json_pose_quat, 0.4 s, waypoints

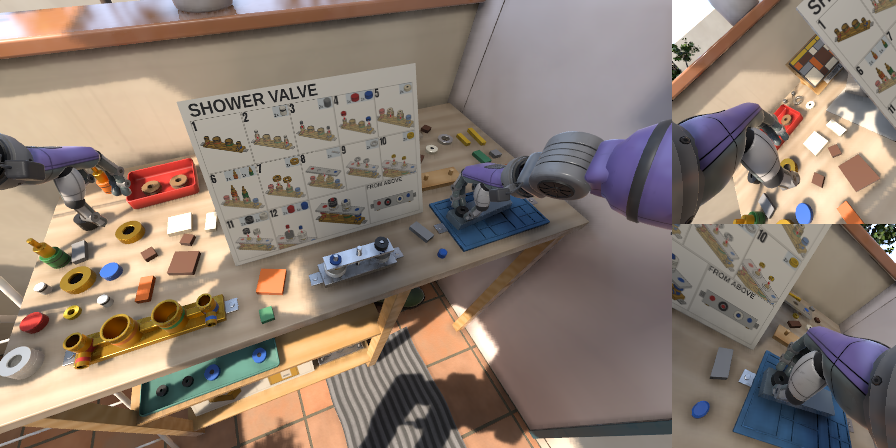R 562 -268 49, 0 -1 -100, 97 24 0, 21, tips 15 29 124, 24 65 125, 6 65 125, -10 41 66. L 490 378 142, 0 0 -100, -100 -1 0, 52, tips 15 -13 124, 23 -80 125, 6 -80 126, -10 -40 66. Base. Head 0 52. Camera 173 0 488, 62 0 -78, 0 -100 0
{"right": {"position": [0.562, -0.268, 0.049], "rotation": [0.003, 0.618, 0.786, -0.001], "gripper": 0.021, "thumb": [0.015, 0.029, 0.124], "index": [0.024, 0.065, 0.125], "middle": [0.006, 0.065, 0.125], "ring": [-0.010, 0.041, 0.066]}, "left": {"position": [0.490, 0.378, 0.142], "rotation": [0.000, 0.710, -0.704, -0.002], "gripper": 0.052, "thumb": [0.015, -0.013, 0.124], "index": [0.023, -0.080, 0.125], "middle": [0.006, -0.080, 0.126], "ring": [-0.010, -0.040, 0.066]}, "base": [0.000, 0.000, 0.000], "head": [0.001, 0.902]}

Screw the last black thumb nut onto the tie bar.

{"right": {"position": [0.561, -0.266, 0.065], "rotation": [0.000, 0.610, 0.793, 0.002], "gripper": 0.004, "thumb": [0.016, 0.038, 0.122], "index": [0.023, 0.060, 0.124], "middle": [0.006, 0.059, 0.124], "ring": [-0.010, 0.041, 0.062]}, "left": {"position": [0.490, 0.379, 0.143], "thumb": [0.014, -0.013, 0.124]}, "base": [0.000, 0.000, -0.001]}
